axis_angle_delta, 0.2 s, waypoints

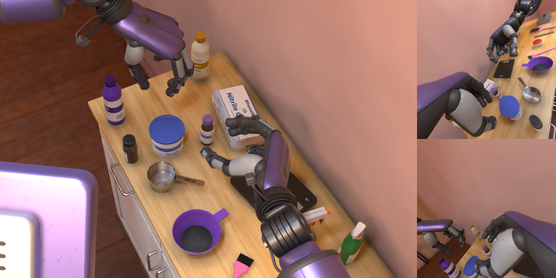R 745 284 231, -21 90 -39, 98 22 0, 75, tips 26 31 217, 41 132 219, 11 132 219, -18 70 115, -37 68 104. L 734 550 208, -2 1 -100, -74 67 2, 45, tips 26 -46 217, 42 -117 220, 11 -118 219, -17 -71 115, -38 -69 104. Camera 183 -345 1388, 37 46 -81, 79 -61 2

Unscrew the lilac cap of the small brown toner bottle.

right position: 0.0 0.0 0.0; rotation: 0.07 0.31 0.95 0.2; thumb: 0.0 0.0 0.0; index: 0.0 0.0 0.1; middle: 0.0 0.0 0.0; ring: 0.0 0.0 -0.1; little: 0.0 0.0 0.0
left position: 3.3 -4.3 -0.8; rotation: -0.10 -0.20 -0.97 6.7; gripper: 4.5; thumb: 0.0 0.0 0.0; index: 0.0 0.0 0.0; middle: 0.0 0.0 0.0; ring: 0.0 0.0 0.0; little: 0.1 0.0 0.0
